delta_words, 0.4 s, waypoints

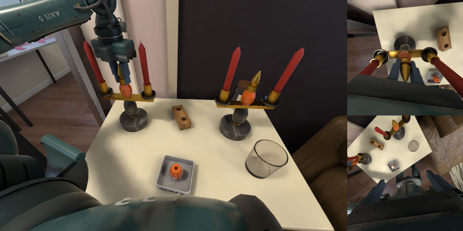R 170 -37 193, 0 100 0, 90 0 -43, 110. L -168 246 420, 0 100 0, 93 -1 -36, 25. Base. Head 26 45. Camera 455, 0 70 71, 100 0 0

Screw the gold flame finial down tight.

R right 0 L right 1 cw 50 open 10 B500500500
